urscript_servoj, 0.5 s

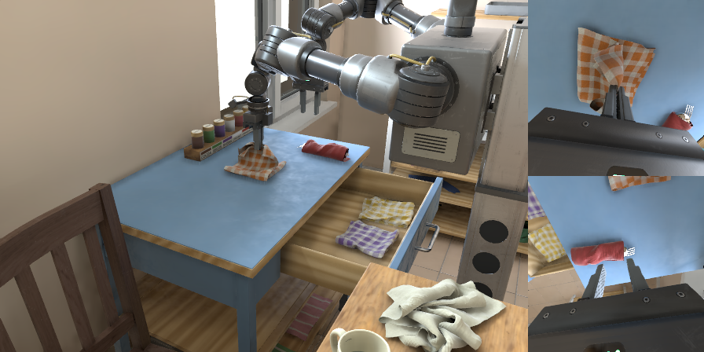R joints 114 26 -114 108 -72 16 79, 508 -203 920, 0 -1 -100, 100 1 0, 38. L joints 99 -12 -118 55 -70 24 -21, 599 -13 839, 0 0 -100, 0 -100 0, 3. Torso joints 651. Base. Camera -115 1179 1385, 46 -78 -43, -87 -50 -1
servoj([1.9818, 0.4616, -1.9869, 1.8768, -1.2561, 0.2820, 1.3735]) # right
rq_move(167) # right
servoj([1.7266, -0.2032, -2.0591, 0.9564, -1.2180, 0.4179, -0.3710]) # left
rq_move(249) # left
set_torso([0.651])
set_base([0.000, 0.000, 0.0000])

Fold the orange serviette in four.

servoj([1.6461, -0.2962, -2.1206, 0.8059, -1.1801, 0.4414, -0.3917]) # left
rq_move(255) # left
set_base([0.000, 0.000, -0.0004])
